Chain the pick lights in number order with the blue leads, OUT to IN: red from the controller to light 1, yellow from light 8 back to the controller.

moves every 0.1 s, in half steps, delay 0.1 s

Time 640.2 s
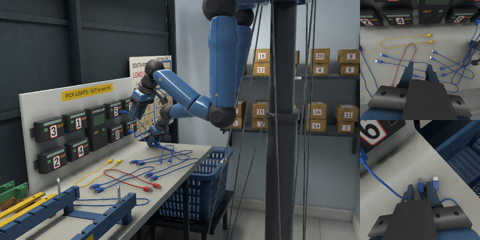C511 R459616712459578547574500567034e556549661 L450561608459587529558500582034e533550555

hold
R500500500501500502500
R501500502500500500466
hold
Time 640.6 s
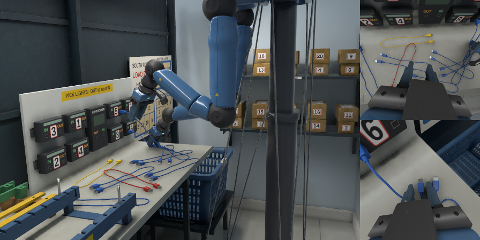C511 R458616712457577548574500567034e557549661 L449561608459587529558500582034e533550555

hold
R500500500
hold
hold
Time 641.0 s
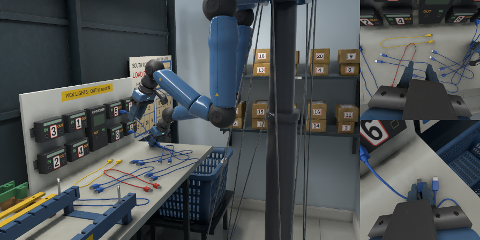C511 R458616712457577548574500567015e557549661 L449561608459587529558500582034e533550555

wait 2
R505466492501498502500
R505432485501494502500
R494410483502484503500
R482404483503476505500
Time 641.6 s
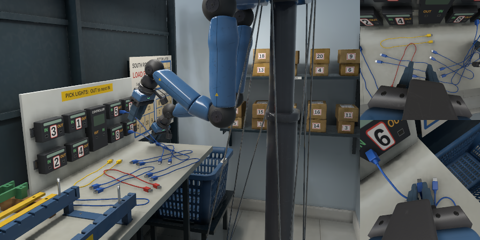C511 R459609711456576547573500568015e560549660 L449561608459587529558500582034e533550555

R471400485504470507500
R465402487504468507500
R462402486504466507500
R462402486504466507500
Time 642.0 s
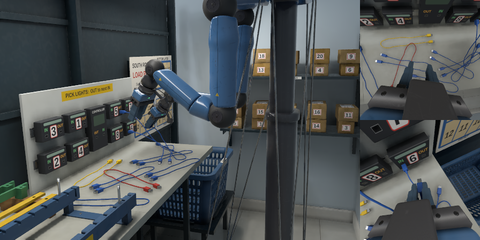C511 R452584707441572537554501584015e562549660 L449561608459587529558500582034e533550555

R460412490504470507500
R455428496503476505500
R459458503502486503500
R467484507
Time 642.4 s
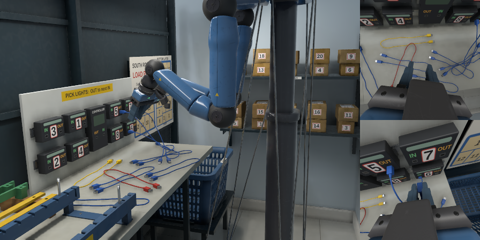C511 R445568705433569526537500593015e556549662 L450561608459587529558500582034e533550555

R478498507
R489498505500500500500
R497498502
R500500500
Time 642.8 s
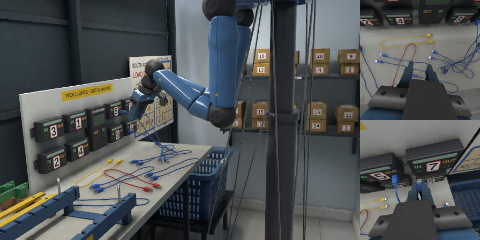C511 R439566706431568525534500594015e551548664 L449561608459587529558500582034e533550555

hold
R500500500
hold
hold
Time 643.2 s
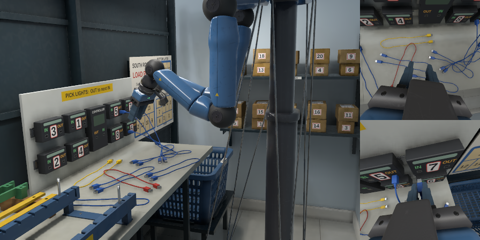C511 R439566706431568525534500594015e551548664 L449561608459587529558500582034e533550555

hold
R493498504
R487498509
R485498510
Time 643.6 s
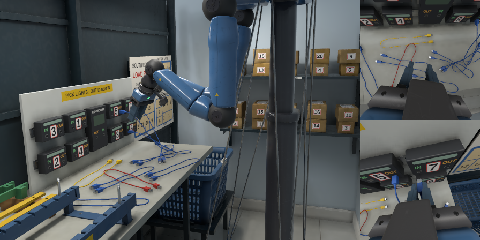C511 R438566707431568525534500594015e549547665 L450561608459587529558500582034e533550555

R485500510
R484500508
R484498505501500502500
R484498505
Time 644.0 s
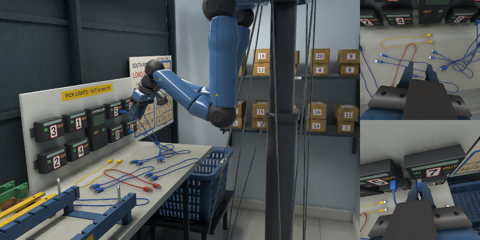C511 R435566709432568525535500594015e547547666 L449561608459587529558500582034e533550555

R483500506501500502500
R477502508
R473502510502500503500
R477502508
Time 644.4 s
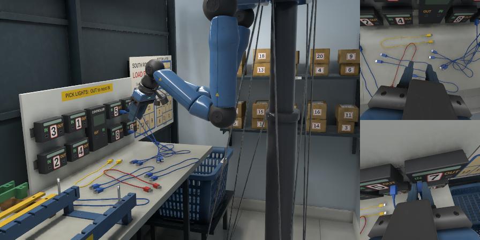C511 R431566710431568526535500594015e543546667 L450561608459587529558500582034e533550555

hold
hold
hold
hold
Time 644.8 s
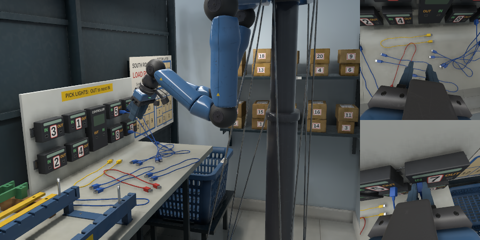C511 R431566710431568526535500594015e543546667 L450561608459586529558500582034e533550555

R494500502500500500500
R502498499
R503498498500498500500
hold
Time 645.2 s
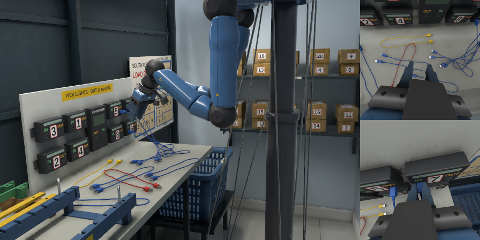C511 R431566710431568526534499594015e544546667 L449561608459587529558500582034e533550555

R502498499500500500500
hold
hold
R502498499500500500511
